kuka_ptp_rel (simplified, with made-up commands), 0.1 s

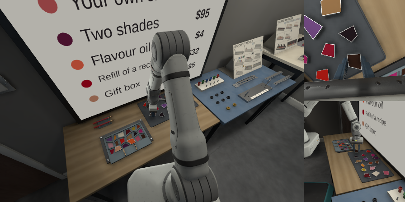R joints -4 41 115 -1 24 -75, 534 36 44, 0 0 -100, -99 17 0, 30. Torso joints 484. Base. Camera 1 136 774, 66 -11 -74, -17 -99 0

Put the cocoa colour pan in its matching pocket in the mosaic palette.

PTP_REL {A1 -1.79, A2 -1.77, A3 3.31, A4 0.02, A5 -1.47, A6 9.00}
GRIP(0.0)
